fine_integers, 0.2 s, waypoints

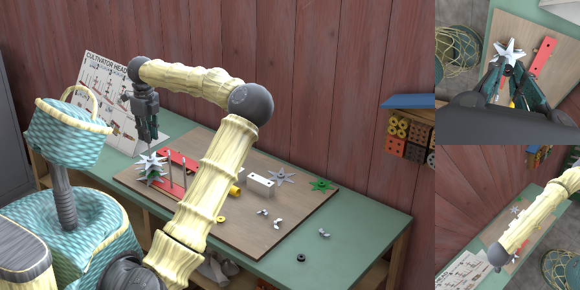R 572 235 192, -1 0 -100, 100 -8 -1, 19. Camera -588 -949 1194, 67 52 -54, 60 -80 -3
57216,23480,19221,-23037,-21303,99,1907

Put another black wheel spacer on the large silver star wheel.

57236,23468,18605,-23049,-21315,81,1137
